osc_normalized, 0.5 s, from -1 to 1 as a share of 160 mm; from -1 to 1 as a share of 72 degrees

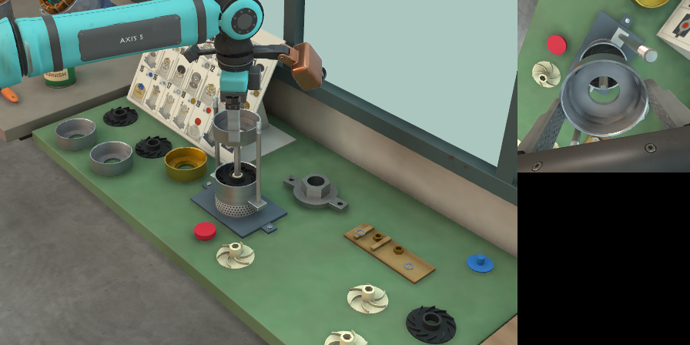R 829 -175 1004, 0 0 -100, 66 75 0, 91. Camera 85 -1229 1779, 50 66 -57, 80 -60 0

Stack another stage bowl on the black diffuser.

[0.000, 0.001, -0.447, 0.000, 0.000, 0.000, -0.49]
